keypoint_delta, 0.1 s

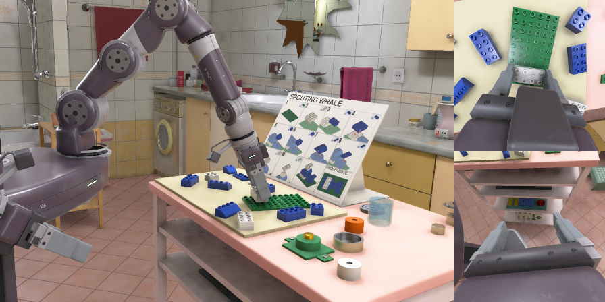R -248 298 677, 59 58 56, 71 -4 -70, 94. L 95 340 1130, 35 93 9, 20 2 -98, 62. Base. Camera 391, 1 21 98, 100 -2 0

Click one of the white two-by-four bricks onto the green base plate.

R500500500 L498505500500499509504499492
